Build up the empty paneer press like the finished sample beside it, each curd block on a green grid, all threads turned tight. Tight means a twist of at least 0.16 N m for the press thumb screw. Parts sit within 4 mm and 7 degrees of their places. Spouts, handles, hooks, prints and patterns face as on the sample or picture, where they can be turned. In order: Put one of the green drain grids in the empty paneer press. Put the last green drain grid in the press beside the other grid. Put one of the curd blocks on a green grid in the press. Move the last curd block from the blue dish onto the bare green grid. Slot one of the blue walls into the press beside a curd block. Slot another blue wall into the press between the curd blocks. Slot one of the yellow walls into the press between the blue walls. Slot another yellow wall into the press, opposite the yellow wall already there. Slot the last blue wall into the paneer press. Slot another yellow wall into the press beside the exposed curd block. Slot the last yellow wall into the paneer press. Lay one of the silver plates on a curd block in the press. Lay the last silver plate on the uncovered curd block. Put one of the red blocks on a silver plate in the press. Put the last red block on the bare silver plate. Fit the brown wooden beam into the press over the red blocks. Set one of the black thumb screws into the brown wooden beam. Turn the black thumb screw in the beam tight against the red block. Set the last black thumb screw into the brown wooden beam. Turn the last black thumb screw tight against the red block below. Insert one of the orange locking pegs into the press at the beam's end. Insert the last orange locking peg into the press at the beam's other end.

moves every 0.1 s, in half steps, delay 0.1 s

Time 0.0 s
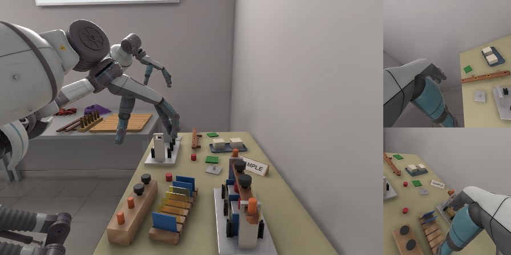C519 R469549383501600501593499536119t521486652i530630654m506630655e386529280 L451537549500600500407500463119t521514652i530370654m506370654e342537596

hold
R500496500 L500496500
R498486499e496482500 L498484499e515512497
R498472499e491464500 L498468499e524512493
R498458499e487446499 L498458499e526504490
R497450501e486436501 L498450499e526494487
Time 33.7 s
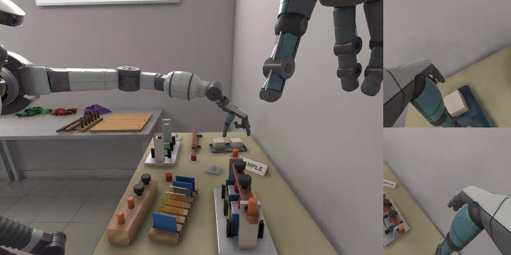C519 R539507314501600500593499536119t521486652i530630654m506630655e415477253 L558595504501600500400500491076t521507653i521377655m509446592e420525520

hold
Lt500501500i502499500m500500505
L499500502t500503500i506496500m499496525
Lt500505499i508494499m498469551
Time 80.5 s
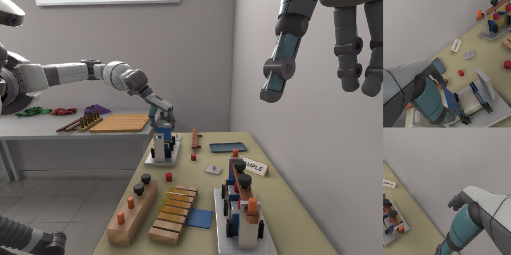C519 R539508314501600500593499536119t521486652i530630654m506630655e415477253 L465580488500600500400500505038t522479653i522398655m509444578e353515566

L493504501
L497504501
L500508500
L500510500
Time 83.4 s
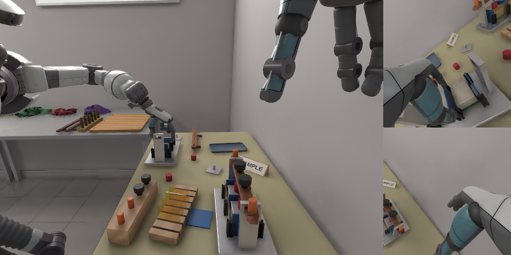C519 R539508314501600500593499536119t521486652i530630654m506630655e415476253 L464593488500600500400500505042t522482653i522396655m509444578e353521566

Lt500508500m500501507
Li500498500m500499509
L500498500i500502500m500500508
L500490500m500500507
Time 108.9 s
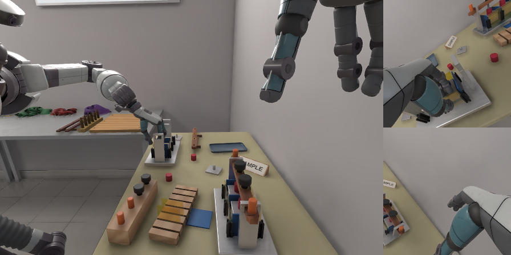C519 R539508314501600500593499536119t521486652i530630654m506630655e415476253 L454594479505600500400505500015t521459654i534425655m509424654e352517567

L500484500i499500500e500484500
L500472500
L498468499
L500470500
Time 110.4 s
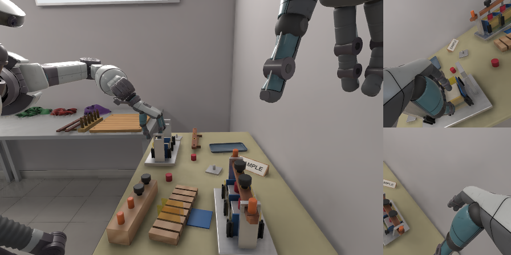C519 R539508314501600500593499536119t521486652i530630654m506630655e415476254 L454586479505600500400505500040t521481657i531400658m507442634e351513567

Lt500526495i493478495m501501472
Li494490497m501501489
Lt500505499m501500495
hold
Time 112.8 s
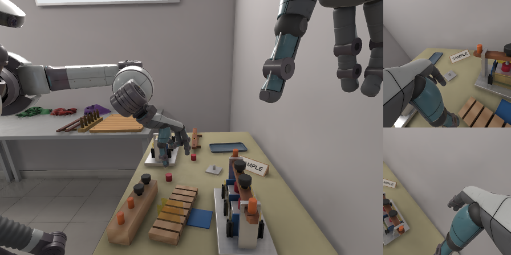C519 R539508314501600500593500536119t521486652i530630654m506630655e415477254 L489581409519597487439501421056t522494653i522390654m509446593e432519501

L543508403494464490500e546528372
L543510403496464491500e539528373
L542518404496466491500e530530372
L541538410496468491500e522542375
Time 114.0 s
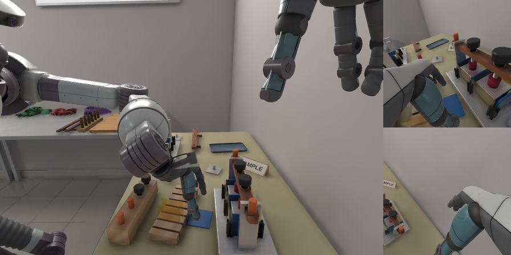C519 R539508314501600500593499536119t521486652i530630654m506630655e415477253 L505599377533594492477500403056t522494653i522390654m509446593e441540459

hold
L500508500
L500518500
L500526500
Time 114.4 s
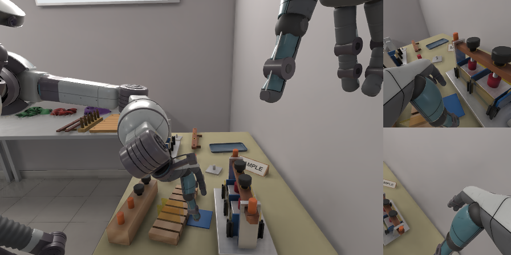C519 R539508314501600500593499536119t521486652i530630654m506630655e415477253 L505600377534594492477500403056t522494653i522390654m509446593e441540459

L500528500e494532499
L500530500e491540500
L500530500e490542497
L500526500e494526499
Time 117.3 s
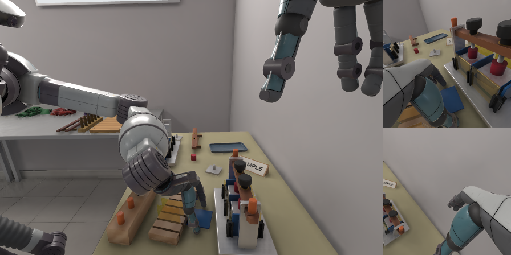C519 R539508314501600500593499536119t521486652i530630654m506630655e415477253 L505610376533594492477500403056t521495653i522391654m509446593e438551458

Lt500496500i500506500
Lt500496500i500506500
Lt500496500i500505500
Lt500496500i500505500
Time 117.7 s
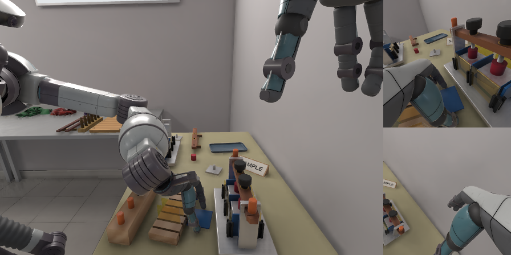C519 R539508314501600500593499536119t521486652i530630654m506630655e415477253 L505610376533594492477500403047t522490653i522400654m509446593e438551458

Lt500496500i500505500
Lt500495500i500505500
Lt499495500i500505500
Lt499495500i500504500
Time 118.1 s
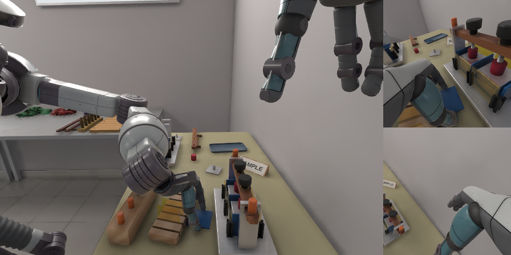C519 R539508314501600500593499536119t521486652i530630654m506630655e415477253 L505610376533594492477500403040t522486653i522406654m509446593e438551458

Lt499495500i500505500
Lt499495500i500504500
Lt500495500i501504500
Lt500495500i501505500
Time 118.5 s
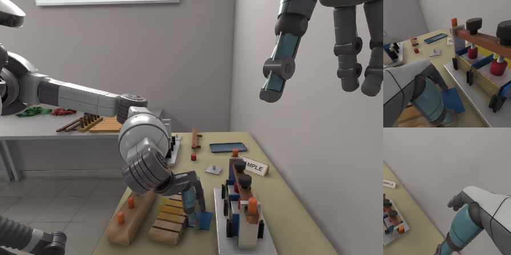C519 R539508314501600500593499536119t521486652i530630654m506630655e415477253 L505610376533594492477500403034t522482653i522410655m509446593e438551458

Lt500495500
Lt500494500i499500500
hold
Lt500494500
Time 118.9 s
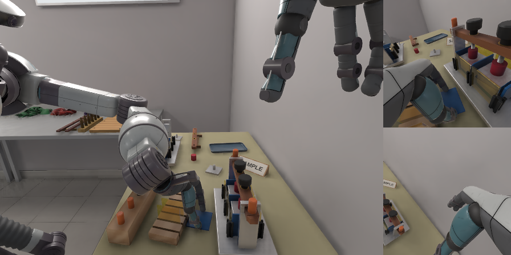C519 R539508314501600500593499536119t521486652i530630654m506630655e415477253 L505610377533594492477500403029t522479654i523412655m509446593e438551458

Lt499498499i500503499
Lt500495499i501507499m500500498
Lt500491498i502511498m500501496
hold
Li501511498m500500496
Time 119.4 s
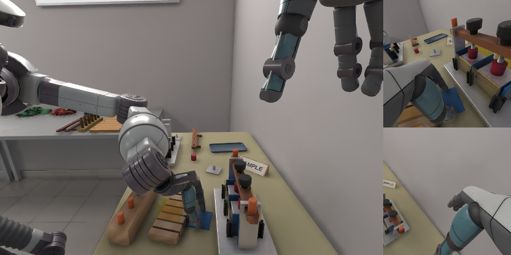C519 R539508314501600500593499536119t521486652i530630654m506630655e415477253 L505610377533594492477500403028t522477653i523411655m509446590e438551458

Lm500500496
Lt500490499m500500496
Lm500500496
hold
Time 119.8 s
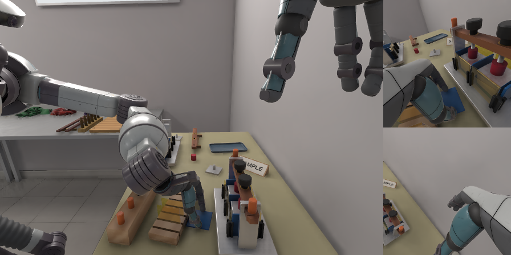C519 R539508314501600500593499536119t521486652i530630654m506630655e415477253 L505610377533594492477500403028t522477653i522412655m509446585e438551458

Lm500500496
hold
Lm500499497
hold
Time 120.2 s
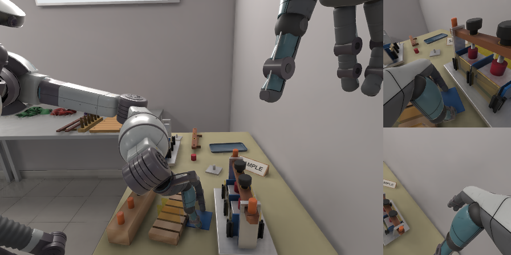C519 R539508314501600500593499536119t521486652i530630654m506630655e415477253 L505610377533594492477500403028t522477653i522412655m509446581e438551458

L500498500
L500492500m500499498
L500486500
L500484500
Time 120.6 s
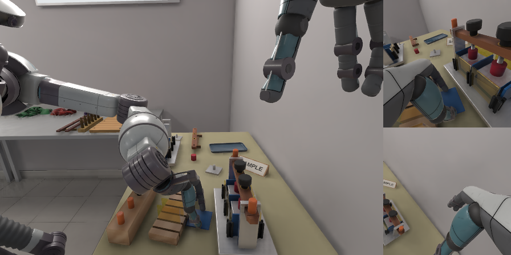C519 R539508314501600500593499536119t521486652i530630654m506630655e415477253 L505609376533594492476500403029t522477654i522412655m509444579e439550458

L500488500
hold
hold
hold
L500488500
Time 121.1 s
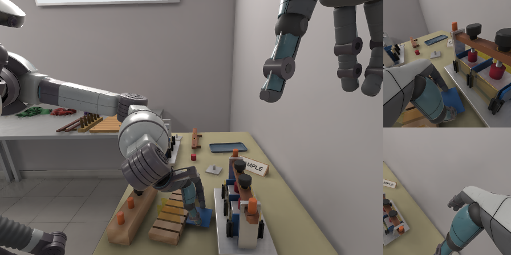C519 R539508314501600500593499536119t521486652i530630654m506630655e415477253 L505607377533594492476500403029t522477654i522412655m509444578e439549458

L500472500
L501452507
L501446519500498500500e505468519
L501454551e502470549
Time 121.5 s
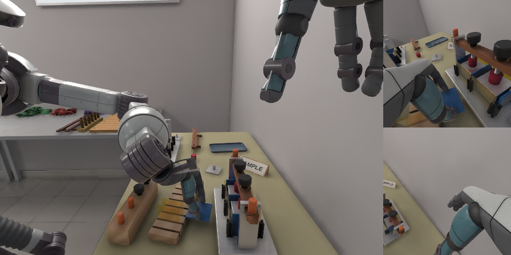C519 R539508314501600500593499536119t521486652i530630654m506630655e415477253 L505600378534594492477500403029t522477654i522412655m509444578e439546460

L500472582500496500500e495482575
L500490607e488494596
L501494613500496500500e481496599
L500498615499496502500e478496598
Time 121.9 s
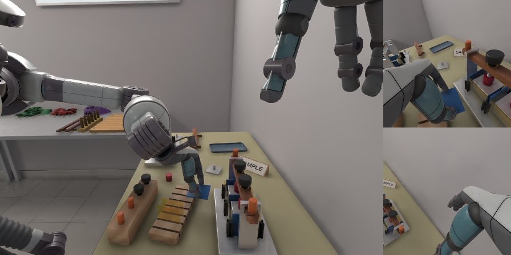C519 R539508314501600500593499537119t521486652i530630654m506630655e415477253 L504596397534594493479500402029t522477654i522412655m509444578e437543478

L500496612501494503500e474494596
L500498612e471494594
L500498612500496500500e467492592
L501496613500494500500e463490591
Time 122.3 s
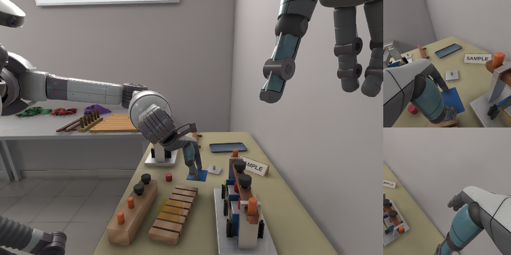C519 R539508313501600500593499536119t521486652i530630654m506630655e415477253 L504595419534594493482500402029t522477654i522412655m509444578e431542497

L500496612e461490586
L500496612502496501500e458490584
L500498612500496500500e454488582
L500496612500494500500e452488578
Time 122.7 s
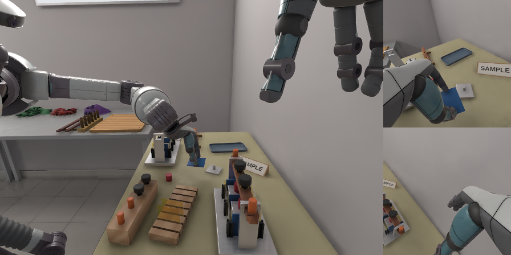C519 R539508314501600500593499537119t521486652i530630654m506630655e415477253 L504594439534594495485500401029t522477654i522412655m509444578e425541510

L500498612e449488575
L500498612500496500500e449488570
L500498612500496500500e445490570
L500498612500494500500e445490566
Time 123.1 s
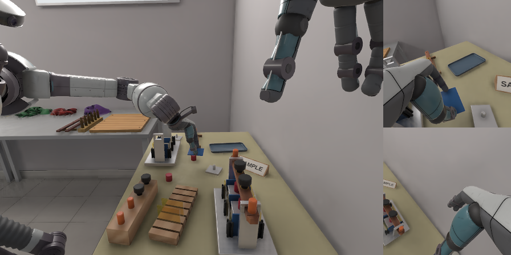C519 R539508314501600500593499536119t521486652i530630654m506630655e415477253 L504594465534594495488499401029t522477654i522412655m509444578e412538529

L500496612e446486559
L500496612500496500500e446486557
L499496614501494498500e441488557
L500496612e445488550
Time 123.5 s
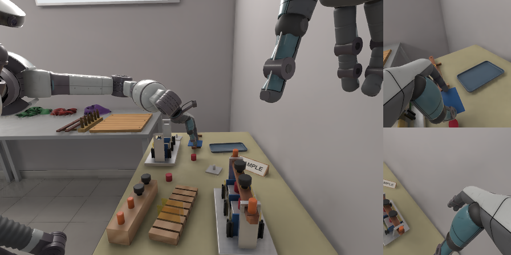C519 R539508314501600500593499536119t521486652i530630654m506630655e415477253 L503593487534594497491500400029t522477654i522412655m509444578e400535541

L500496612500496500500e444490547
L500496612500496500500e447492542
L500498612500494500500e445492541
L500498612e451490535
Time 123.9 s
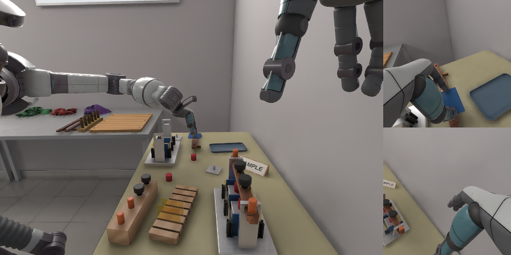C519 R539508314501600500593499536119t521486652i530630654m506630655e415477253 L503593510534594497494499400029t522477654i522412655m509444578e389533549

L500500607501496498500e453492531
L499518584
L498538556500498500500
L500546525
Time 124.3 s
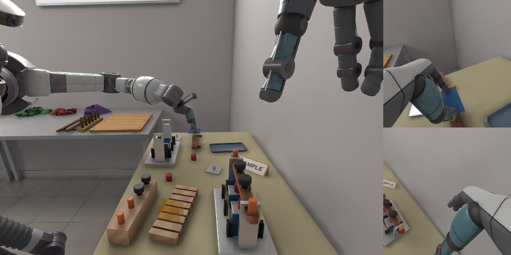C519 R539508314501600500593499536119t521486652i530630654m506630655e415477253 L503596528534594498496499400029t522477654i522412655m509444578e382534554

L501536510
L501520498
hold
hold
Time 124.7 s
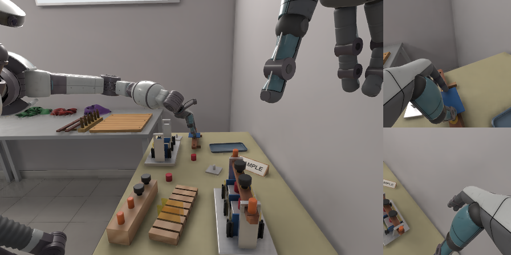C519 R539508314501600500593499536119t521486652i530630654m506630655e415477253 L503601529534594498496499400029t522477654i522412655m509444578e382536554

hold
hold
L500504500
L500506500
hold
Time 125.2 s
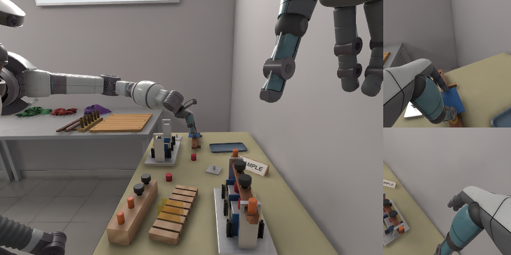C519 R539508314501600500593499536119t521486652i530630654m506630655e415477253 L503601529534594498496499400029t522477654i522412655m509444578e381536554

hold
hold
Lt500492499i501507499m500500501
Lt500502500i500496500m500501506
L500498500t499513500i499483500m500500507
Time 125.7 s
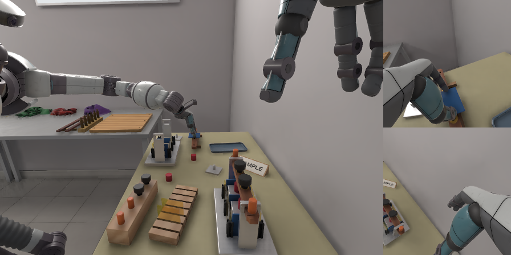C519 R539508314501600500593499536119t521486652i530630654m506630655e415477253 L503602529534594498496499400029t522477653i522411655m509445580e382537554

Lt500517500i499478500m500502510
Lm500501509
Lm500500507
hold
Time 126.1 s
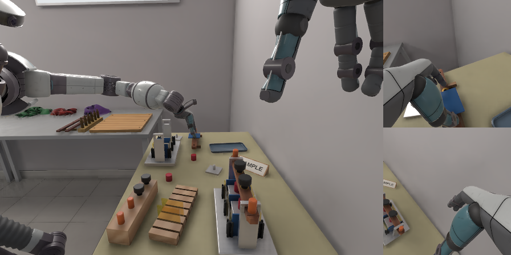C519 R539508314501600500593499536119t521486652i530630654m506630655e415477253 L503601529534594498496499400055t522493654i521390655m509446592e381537554

hold
hold
L500498500
L500496500
L500494500
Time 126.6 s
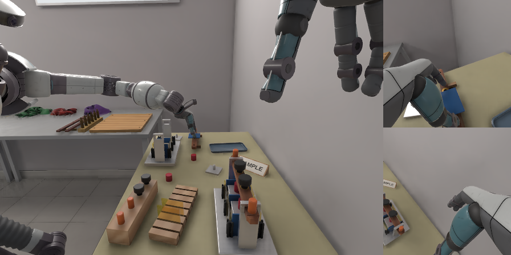C519 R539508314501600500593499536119t521486652i530630654m506630655e415477253 L503601529534594498496499400056t522494653i521390655m509445593e381536554

L500490500
L500482500e502486501
L500470500e501480503
L500460500e501478503
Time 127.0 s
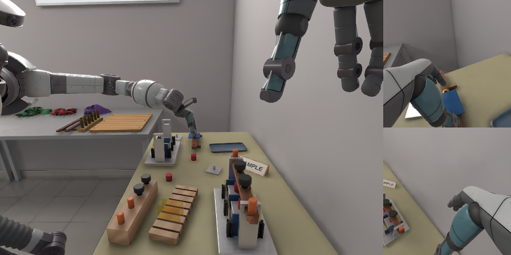C519 R539508314501600500593499536119t521486652i530630654m506630655e415477253 L503597529535594498497500400056t522494653i521390655m509445593e381534554

L498460499
L500464500
L500478500
hold
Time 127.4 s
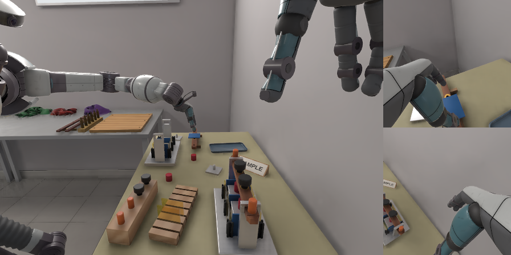C519 R539508314501600500593499536119t521486652i530630654m506630655e415477253 L503590529535594498496499400056t522494653i521390655m509445593e381531555

hold
hold
hold
L500500500501504498500t500499500i500501500
L499500502500512496500t500498500i500502500
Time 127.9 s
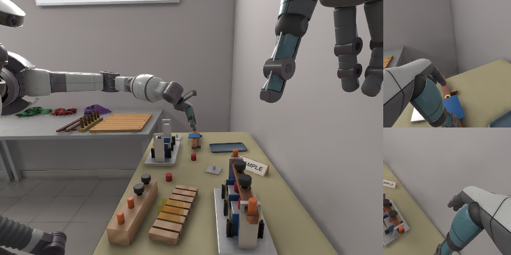C519 R539508314501600500593499536119t521486652i530630654m506630655e415477253 L503590529535594498496500400056t522494653i521390655m509445593e381531555

L498502503500518496500t500495500i501505500m500500498
L498502503498524495500t500501500i501500500m500501500
L500504504498530492500t500497500i500503500m500500499e455498523
L499504506497534489500t500501500i500499500m500500501
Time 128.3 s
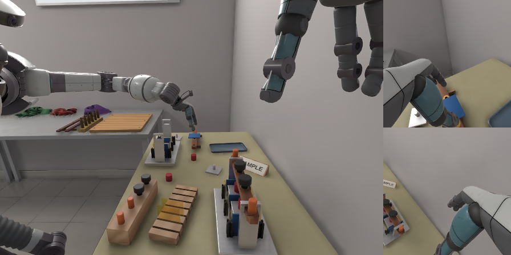C519 R539508314501600500593499536119t521486652i530630654m506630655e415477253 L503591529537593493483500401053t522492653i522392655m509446592e377532557

L498504508497536489500
L499502506495538488500
L499502506494538490500
L499502506494538490500e448496519
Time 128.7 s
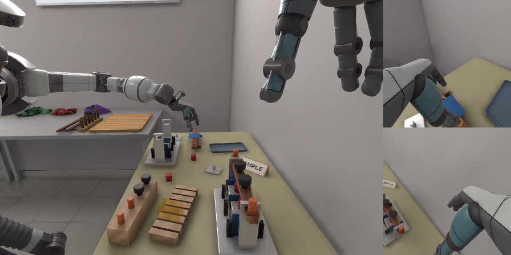C519 R539508314501600500593499536119t521486652i530630654m506630655e415477253 L503591530540589480456500410053t522492653i522392655m509446593e364532562

L501504507494538490500
L501504507492538489500
L501504507491538491500
L500502509490538492500
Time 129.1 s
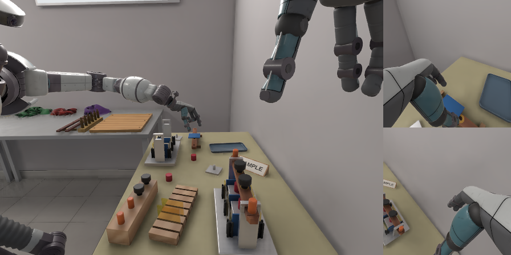C519 R539508314501600500593499536119t521486652i530630654m506630655e415477253 L503592530538586467434500425053t522492653i522392655m509446593e355532565

L501502507490540492500
L502502508490538492500e485488506
L503502506490538492500
L503502506490538492500
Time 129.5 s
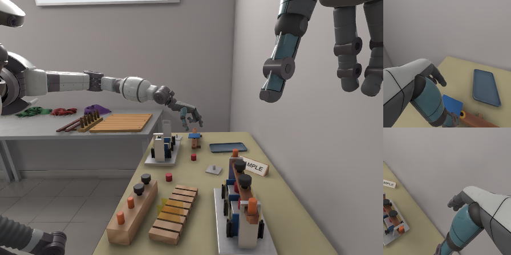C519 R539508314501600500593499536119t521486652i530630654m506630655e415477253 L503593531531582452417500445053t522492653i522392655m509446593e352530566

L504502509490536494500
L505502507489536496500
L506502506489536496500
L506504506489538496500
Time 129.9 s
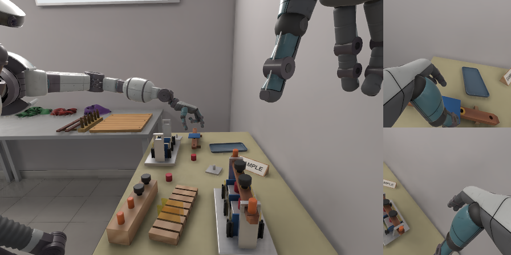C519 R539508314501600500593499536119t521486652i530630654m506630655e415477253 L503593531520578441405499468053t522492653i522392655m509446593e354534565

L505504507490538497500e530548483
L504504505490538497500e541540479
L503502502490532497500
L503504499491528500500
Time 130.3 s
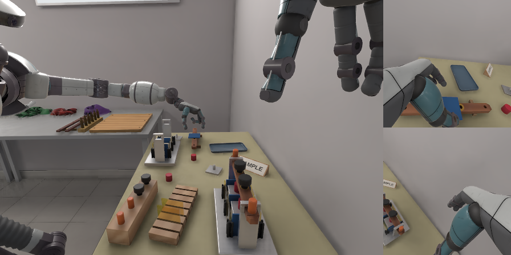C519 R539508314501600500593499536119t521486652i530630654m506630655e415477253 L503593532507574433401500490053t522492653i522392655m509446593e360541563

L503502502493522501500
L503502502496516500500
hold
L500500500500504500500
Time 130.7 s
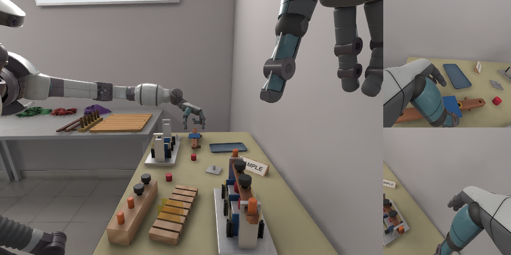C519 R539508314501600500593499536119t521486652i530630654m506630655e415477253 L503594532498571430400501504053t522492653i522392655m509446593e367546559

hold
hold
hold
L500512500
L500526500
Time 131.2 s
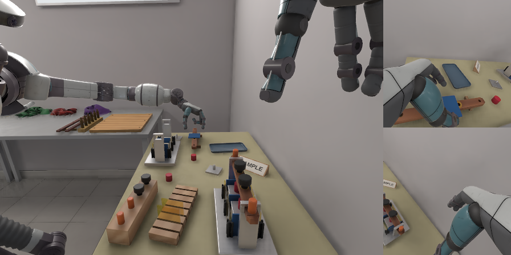C519 R539508314501600500593499536119t521486652i530630654m506630655e415477253 L503594532497571430400500505053t522492653i522392655m509446593e368546558

L500540500
L500542500
L500538500e505510496
L500530500
